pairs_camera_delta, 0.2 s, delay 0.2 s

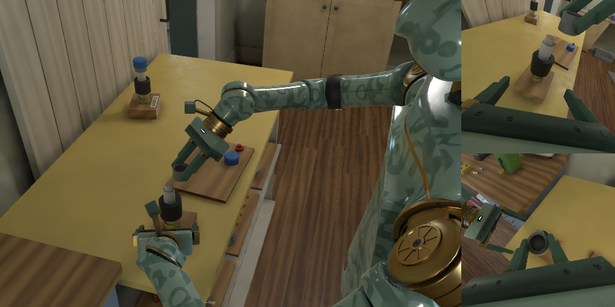R -116 38 1085, -63 76 14, -49 -53 69, 38. L -143 174 1057, -7 -12 99, 100 -4 7, 110. Base. Camera 894, 2 -80 -60

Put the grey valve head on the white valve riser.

R: position x=-29 y=+20 z=-5 rotation rx=+0.1 ry=+0.0 rz=+0.2 grip=-38 | L: position x=+0 y=+0 z=+0 | base forward=+0 left=+0 turn_left=+0.0
